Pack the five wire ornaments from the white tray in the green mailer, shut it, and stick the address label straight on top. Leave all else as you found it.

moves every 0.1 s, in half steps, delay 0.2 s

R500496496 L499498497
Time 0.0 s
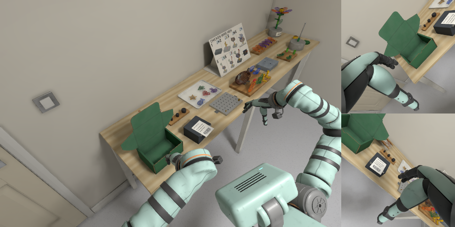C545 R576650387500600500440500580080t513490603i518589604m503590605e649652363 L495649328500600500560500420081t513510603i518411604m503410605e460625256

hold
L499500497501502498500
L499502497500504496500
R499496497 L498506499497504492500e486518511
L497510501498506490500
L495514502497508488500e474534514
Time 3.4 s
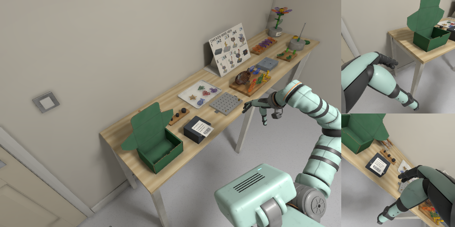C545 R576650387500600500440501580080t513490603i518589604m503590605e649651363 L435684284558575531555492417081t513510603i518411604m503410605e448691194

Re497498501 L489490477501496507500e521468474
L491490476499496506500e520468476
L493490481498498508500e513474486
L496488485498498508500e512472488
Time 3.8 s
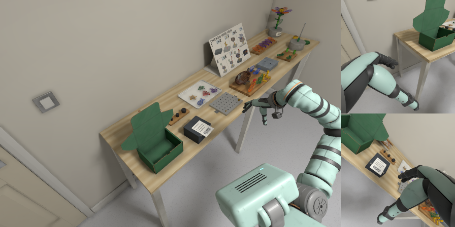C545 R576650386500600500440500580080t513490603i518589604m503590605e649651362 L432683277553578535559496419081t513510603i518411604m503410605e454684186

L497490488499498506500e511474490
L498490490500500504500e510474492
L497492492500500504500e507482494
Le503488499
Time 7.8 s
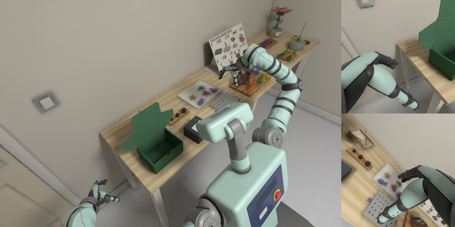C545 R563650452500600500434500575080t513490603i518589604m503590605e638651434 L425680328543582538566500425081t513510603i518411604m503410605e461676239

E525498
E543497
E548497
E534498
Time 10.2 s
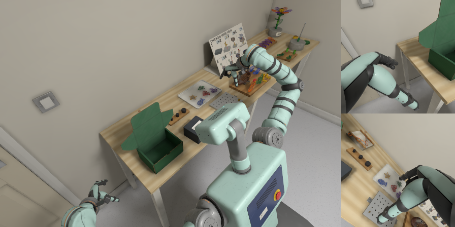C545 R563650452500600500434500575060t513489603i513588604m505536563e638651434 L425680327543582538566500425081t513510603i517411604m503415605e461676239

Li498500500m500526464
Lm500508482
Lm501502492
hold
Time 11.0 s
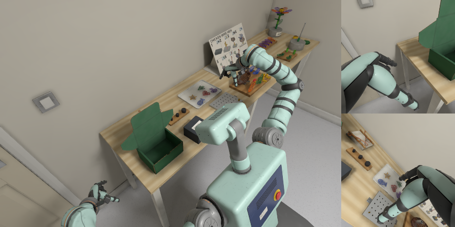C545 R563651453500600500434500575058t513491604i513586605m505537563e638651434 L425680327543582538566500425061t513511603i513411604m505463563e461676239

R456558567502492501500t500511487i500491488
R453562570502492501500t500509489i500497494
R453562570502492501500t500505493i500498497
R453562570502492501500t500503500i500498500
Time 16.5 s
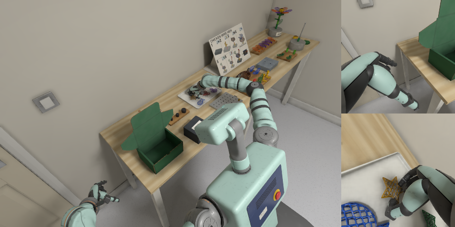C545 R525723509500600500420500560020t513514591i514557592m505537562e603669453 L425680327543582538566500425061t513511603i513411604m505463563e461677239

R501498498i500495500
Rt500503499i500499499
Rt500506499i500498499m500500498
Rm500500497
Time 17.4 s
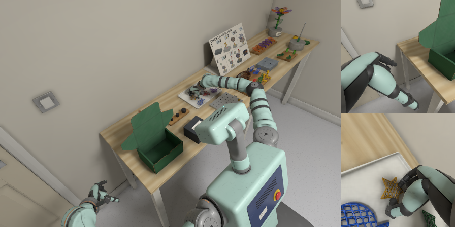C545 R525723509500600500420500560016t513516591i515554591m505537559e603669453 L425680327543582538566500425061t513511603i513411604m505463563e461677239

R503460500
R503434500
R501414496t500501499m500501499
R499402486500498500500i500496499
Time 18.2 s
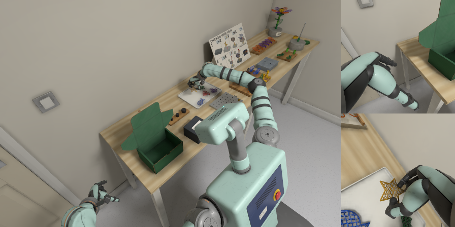C545 R524700507500600500420500559016t513517590i515554592m505538555e604661451 L425680327543582538566500425061t513511603i513411604m505463563e461677239

R485482398500494500500
R483490393497494500500
R483494393497494500500
R483494393498492499500
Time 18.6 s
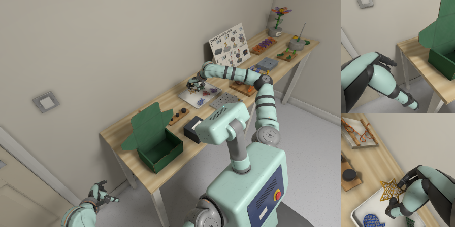C545 R521691487500600501417499556016t513517590i515554592m505538555e610655448 L425680327543582538566500425061t513511603i513411604m505463563e461676239

R483492393497492500500
R483492393497492500500
R482492392497492500500
R479492395500492500500e470476495
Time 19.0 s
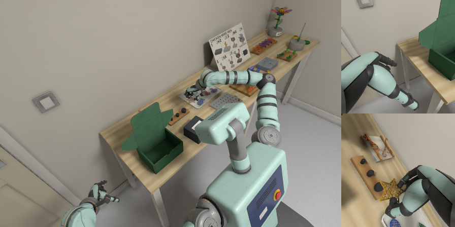C545 R516690464500600501414499552016t513517590i515554592m505538555e611652447 L425680327543582538566500425061t513511603i513411604m505463563e461676239

R474494396500494500500e458470493
R465494399497494500500
R456494404497492500500
R445494411497492500500
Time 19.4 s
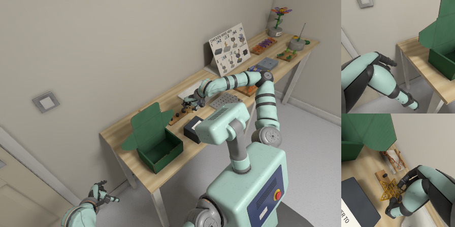C545 R511689441500600501412499547016t513517590i515554592m505538555e605646446 L425680327543582538566500425061t513511603i513411604m505463563e461676239

R437496417500492500500
R430496425500492500500
R425496431499492502500
R422498431499494502500
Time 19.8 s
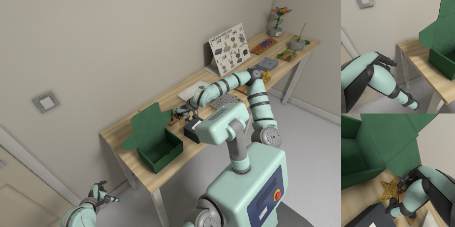C545 R498688421500600501409500542016t513517590i515554592m505538555e588640443 L425680327543582538566500425061t513511603i513411604m505463563e461677239

R422498431499494502500e407492457
R421496432500492503500
R421496432500492503500
R423502434500494503500
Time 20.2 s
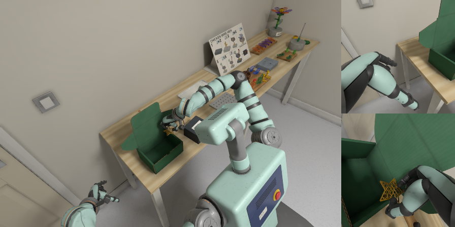C545 R481688406501600500407501538016t513517590i515554592m505538555e567637435 L425680327543582538566500425061t513511603i513411604m505463563e461676239

R427512438500494503500
R445542453
R468576473497496503500t499501500i501495498m500500499
R488594490
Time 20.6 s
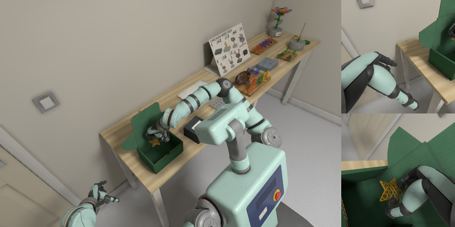C545 R463690391501600501406501533016t513517590i515554592m505538555e548639423 L425680327543582538566500425061t513511603i513411604m505463563e461676239

R500600500
R503588503
R503572500e485534503
R503552500e487526500
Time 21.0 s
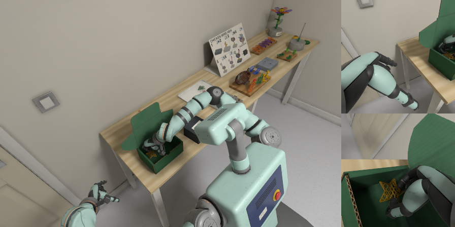C545 R458709387500600500405500532016t513516591i515553592m505538554e541649423 L425680327543582538566500425061t513511603i513411604m505463563e461676239

R503534500e489526501
R503516500
hold
hold
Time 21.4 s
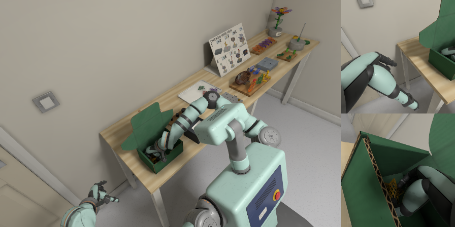C545 R458722387500600500405500531016t513516591i515553592m505538554e538655423 L425680327543582538566500425061t513511603i513411604m505463563e461676239

hold
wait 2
R504496501
hold
hold
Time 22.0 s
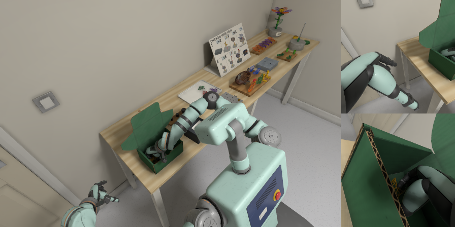C545 R458723387500600499405500531016t513516591i515553592m505538554e538656423 L425680327543582538566500425061t513511603i513411604m505463563e461676239

hold
Ri500498499
Rt500501500i500499500
Rt500499500i500501500
Rt500498500i500502500
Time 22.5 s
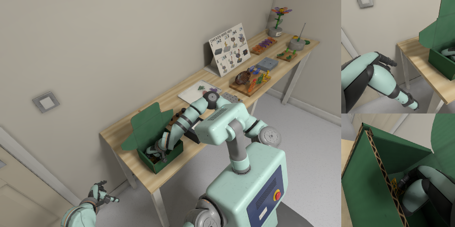C545 R459723387500600500405500531016t513516591i515553592m505538554e538656423 L425680327543582538566500425061t513511603i513411604m505463563e461676239

Rt500497500i500502500
Rt500496500i500503500
R503498500t499493501i498512499m500499503
Rt499488507i498517503m500499506
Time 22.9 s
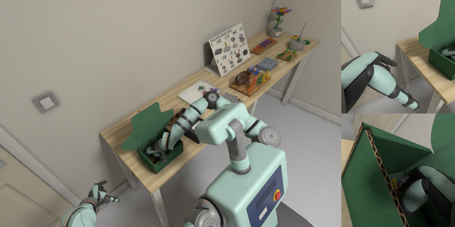C545 R459723387500600500405500531020t513514591i515555592m505538554e538656423 L425680327543582538566500425061t513511603i513411604m505463563e461676239

Rt500490509i498516505m500499506
Rt500493506m500500505
Rt500492503m500500503
Rt500489502
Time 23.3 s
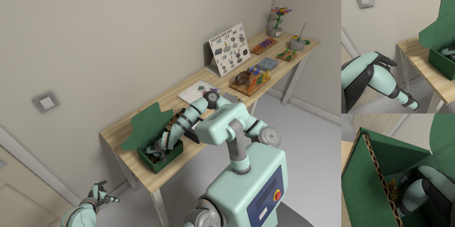C545 R458722387500600500405500531033t512509597i512573596m505536560e538655423 L425680327543582538566500425061t513511603i513411604m505463563e461676239

R504492501t500487502m500500501
R506464500t500486502
R503428500t501493500
R504400498502500501500t501503497
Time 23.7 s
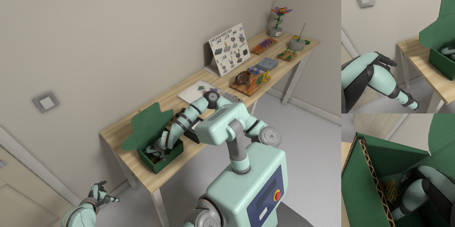C545 R459720388501600499405501531042t512500600i512575597m505536562e538655423 L425681327543582538566500425061t513511603i513411604m505463563e461676239

R507390501t501507496
R510390506500502500500
R529414525500504500500
R558450549500506500500
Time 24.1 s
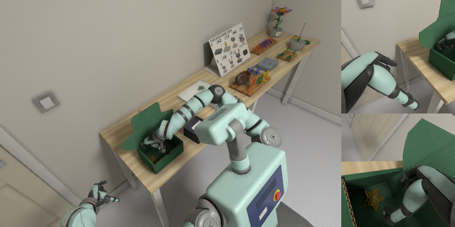C545 R459699388500600500405500532041t513502597i512575597m505536562e543645422 L425680327543582538566500425061t513511603i513411604m505463563e461676239

R579478565500506500500
R585492570500508500500
R585498570500508500500
R585498570500508497500e587500546
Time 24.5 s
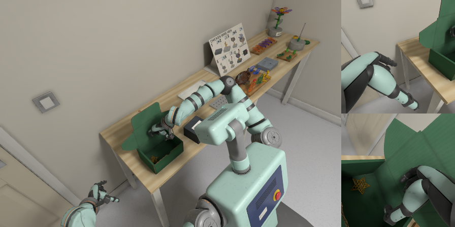C545 R472690399499600500407499536039t513504596i512575597m505536562e555639429 L425680327543582538566500425061t513511603i513411604m505463563e461676239

R586498571500508497500e588504539
R586500571501508498500e592512537
R586500571501508498500e593516530
R585500570500510497500
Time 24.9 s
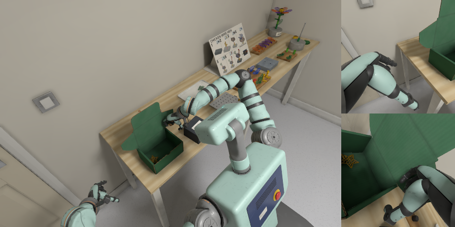C545 R490690414499600500409499541039t513504596i512575597m505536562e575638439 L425680327543582538566500425061t513511603i513411604m505463563e461676239

R584500572500510497500
R582500576500508500500
R577502579500508500500
R572504582500508497500
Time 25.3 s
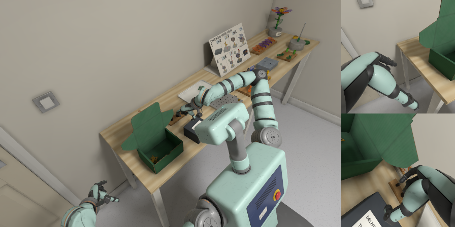C545 R508690430499600500412499547039t513504596i512575597m505536562e597643444 L425680327543582538566500425061t513511603i513411604m505463563e461677239

R564506589500508497500
R555508592501510498500
R547508596501510498500
R542510599500508500500
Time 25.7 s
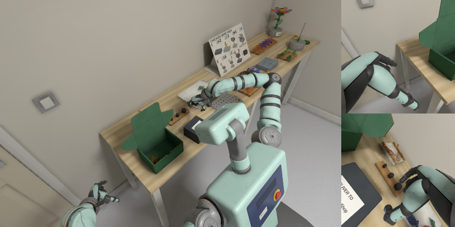C545 R523691449499600499415500552039t513504596i512575597m505536562e616650445 L425680327543582538566500425061t513511603i513411604m505463563e461677239

R538512601502508501500e518512497
R536512599503508500500
R536510599501508498500
R535510601500510500500
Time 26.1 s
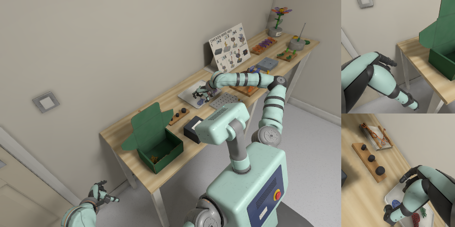C545 R532694471499600500418500557039t513504596i512575597m505536562e624655443 L425680327543582538566500425061t513511603i513411604m505463563e461677239

R535510601502510501500
R536512599503508500500
R536512599503508500500
R533510600503508500500
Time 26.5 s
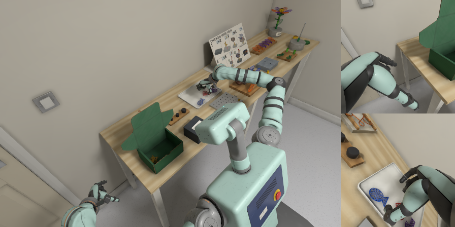C545 R540697493500600499422500563039t513504596i512575597m505536562e624657444 L425680327543582538566500425061t513511603i513411604m505463563e461676239

R530508589503508500500e462508517
R524508571500506500500e463504513
R513502546500504500500e470508511
R506498518e482502506
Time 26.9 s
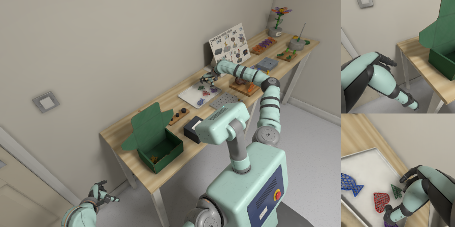C545 R547700514500600499426500567039t513504596i512575597m505536562e619659447 L425680328543582538566500425061t513511603i513411604m505463563e461677239

R502498501503502500500e493500502
hold
hold
R501518498
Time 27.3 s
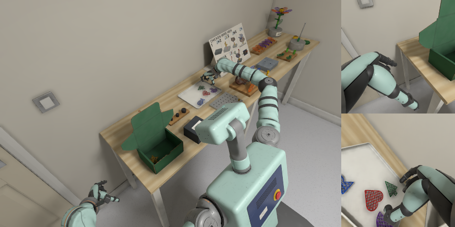C545 R549701518500600500427500568039t513504596i512575597m505536562e616660448 L425680327543582538566500425061t513511603i513411604m505463563e461676239

R501542498500502500500
R501562498500504500500
R503570497500506500500
R503558497
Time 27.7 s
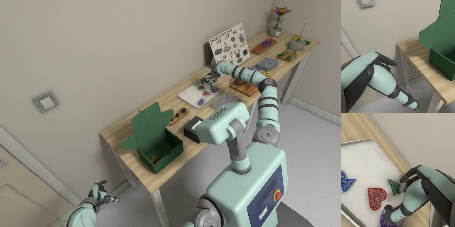C545 R548707518500600500427500569039t513504596i512575597m505536562e616661449 L425680327543582538566500425061t513511603i513411604m505463563e461676239

R501542498
R500530497
R501520496
R503508497
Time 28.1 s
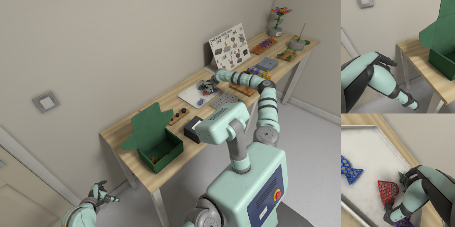C545 R549720518500600500429500570039t513504596i512575597m505536562e617665450 L425680327543582538566500425061t513511603i513411604m505463563e461676239

hold
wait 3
R501500498t500505496i501495495
Rt500505495
R500502500t500505496i500495496
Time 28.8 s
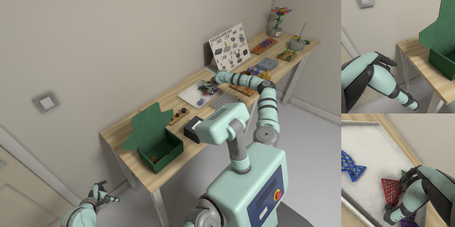C545 R549722518500600500429500570039t513504596i512575597m505536562e617666450 L425680327543582538566500425061t513511603i513411604m505463563e461676239

Rt500500502i500499501
R501502498t500502503i500497502m500500498
Rm500500497
Rt500505499i500495499
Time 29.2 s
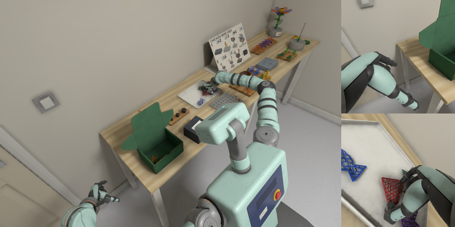C545 R549723518500600500429500570033t513508592i513571592m505536562e616666450 L425680327543582538566500425061t513511603i513411604m505463563e461676239

Rm500500497
Ri501495498
Rm500500497
hold
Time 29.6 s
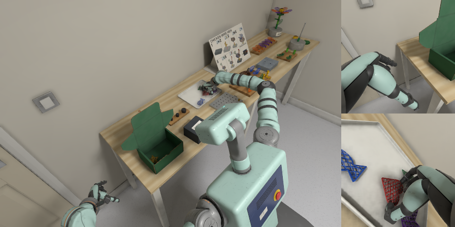C545 R548723518500600500429500570033t513508593i512570593m505536559e616666450 L425680327543582538566500425061t513511603i513411604m505463563e461676239

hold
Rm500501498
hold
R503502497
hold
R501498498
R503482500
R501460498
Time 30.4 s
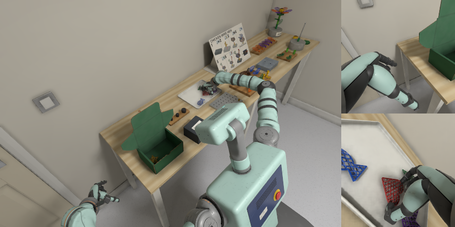C545 R549723518500600500429500570033t513508593i513570592m505537554e616666450 L425680327543582538566500425061t513511603i513411604m505463563e461676239

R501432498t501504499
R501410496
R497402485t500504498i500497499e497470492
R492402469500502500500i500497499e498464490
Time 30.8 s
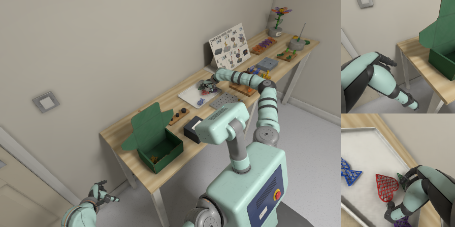C545 R549715518500600500429500570029t513511593i513567592m505537554e617664449 L425680328543582538566500425061t513511603i513411604m505463563e461677239

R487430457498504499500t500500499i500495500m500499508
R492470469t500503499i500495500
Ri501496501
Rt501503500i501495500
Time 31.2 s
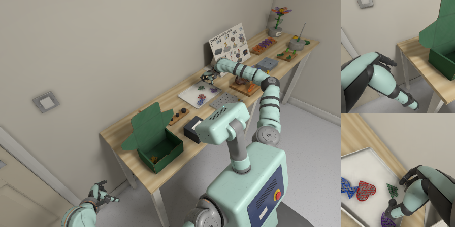C545 R547696512500600500430500571023t513514591i514563591m505537556e618657447 L425680327543582538566500425061t513511603i513411604m505463563e461676239

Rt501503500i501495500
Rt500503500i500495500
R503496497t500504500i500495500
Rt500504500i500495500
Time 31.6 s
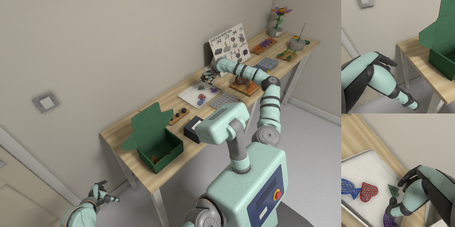C545 R546696511501600500430501572017t514517591i515557591m505536562e618657447 L425680328543582538566500425061t513511603i513411604m505463563e461676239

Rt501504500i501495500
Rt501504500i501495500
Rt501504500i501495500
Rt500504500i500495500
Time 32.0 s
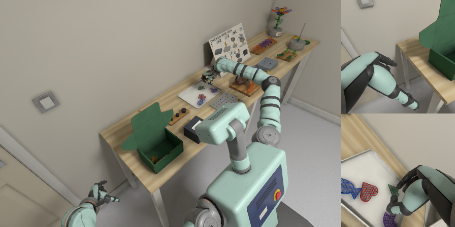C545 R546695511501600500430501572009t514522591i515551592m505536562e619657447 L425680327543582538566500425061t513511603i513411604m505463563e461676239

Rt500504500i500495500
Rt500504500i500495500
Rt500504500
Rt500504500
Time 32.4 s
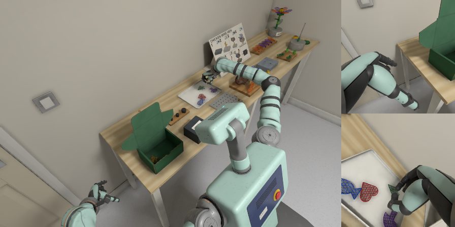C545 R546695511501600499430501572002t515526591i516545592m505536562e619657447 L425680327543582538566500425061t513511603i513411604m505463563e461676239

R497500497500496500500t500498500i499510500
R491506495500490500500t499491500i498516499
R487512491502484501500t499486500i498519499
R482516490502478501500t499483500i498519500
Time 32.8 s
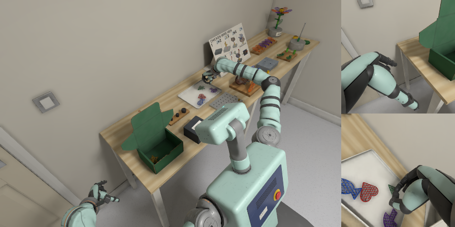C545 R546696511501600500429501571000t515530591i516544592m505536562e618657447 L425680327543582538566500425061t513511603i513411604m505463563e461676239

R482514490500476500500t499484505i499518506
R485512493499480502500t499487505i499513506
R490508494500486503500
hold
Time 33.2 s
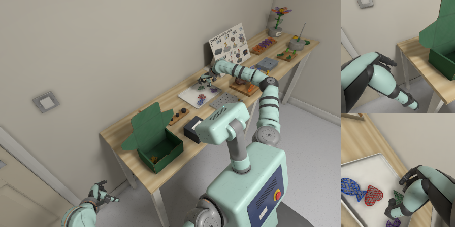C545 R542699509501600500419500559027t514512592i513568593m505536562e617659448 L425680327543582538566500425061t513511603i513411604m505463563e461676239

hold
hold
hold
hold
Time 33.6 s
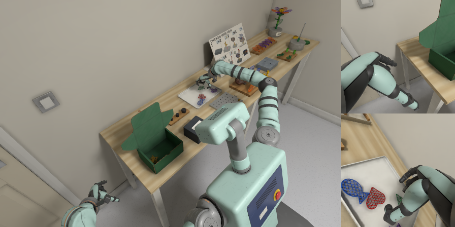C545 R540701509499600500416499554039t513504596i513575597m505536562e616660448 L425680327543582538566500425061t513511603i513411604m505463563e461676239

hold
R500498497
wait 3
R503518497500498500500
R503542497
R503562500500496500500
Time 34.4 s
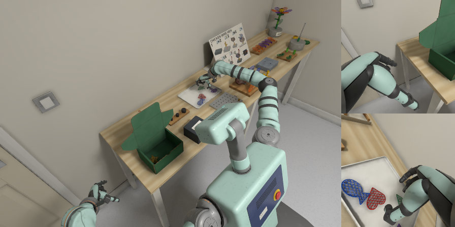C545 R540701508499600500416499554039t513504596i513575597m505536562e616660448 L425680327543582538566500425061t513511603i513411604m505463563e461676239

R502570501500496500500
R501560498500496500500
R501542498
R501528498
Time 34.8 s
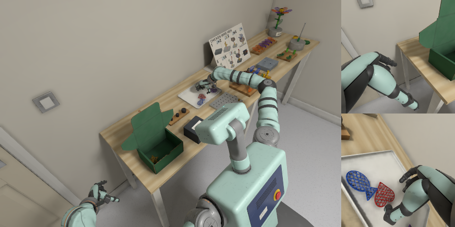C545 R540714508500600500415500552039t513504596i513575597m505536562e616664449 L425680327543582538566500425061t513511603i513411604m505463563e461676239

R503520497
R501510498
hold
hold
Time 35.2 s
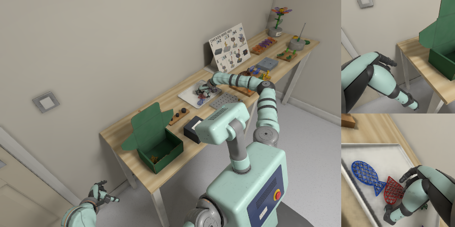C545 R540722508500600500414500551039t513504596i513575597m505536562e616667450 L425680327543582538566500425061t513511603i513411604m505463563e461677239

hold
R501500498t500504495i500495494
R501502498t500505495
R501502498t500505496i500495496
R501500498t500506498i500495499
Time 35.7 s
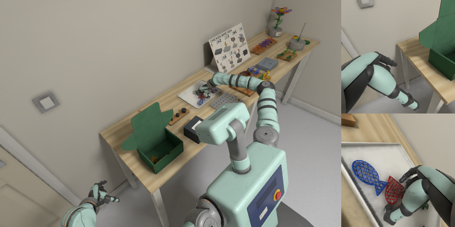C545 R540722508500600500414500551037t513505595i513573596m505536562e616667450 L425680327543582538566500425061t513511603i513411604m505463563e461676239

R503500497
R501500498t500501500i500499500e493496502
Rt500502500i500497499m500500498
Rm500500497
